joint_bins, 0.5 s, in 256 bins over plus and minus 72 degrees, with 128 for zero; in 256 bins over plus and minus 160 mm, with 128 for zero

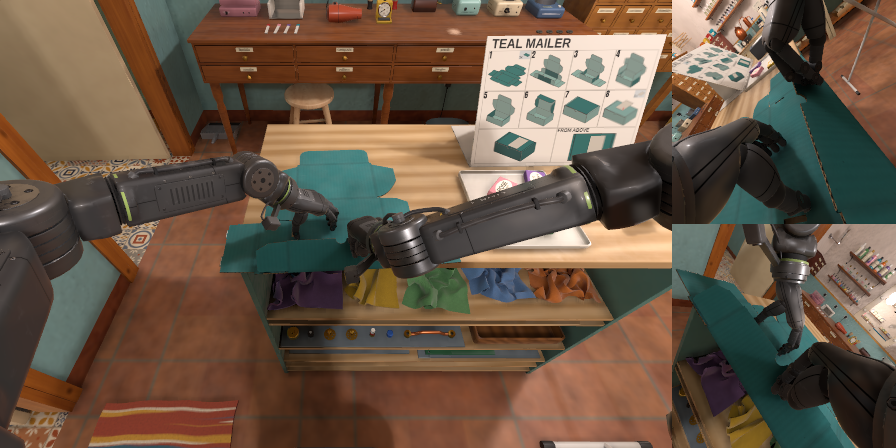R joints 97 31 -124 120 28 -54 97, 477 -42 873, 10 4 -99, 92 38 11, 0, tips 11 43 101, 18 38 104, 3 40 104, -10 41 102, -24 43 92. L joints 78 31 -99 81 98 -39 -27, 556 46 845, 1 1 -100, -34 94 1, 65, tips 13 -1 105, 18 -78 105, 3 -78 105, -11 -79 102, -23 -80 90. Torso joints 710. Base. Head 0 50. Camera 128 0 1376, 64 0 -77, 0 -100 0

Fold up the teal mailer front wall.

129 124 127 119 140 134 120 0 128 128 129 128 128 128 128 128 128 128 128 128 128 128 128 128 128 128 127 128 128 127 206 128 128 128 128 128 128 128 128 128 128 128 128 128 128 128 128 128 128 128 128 128
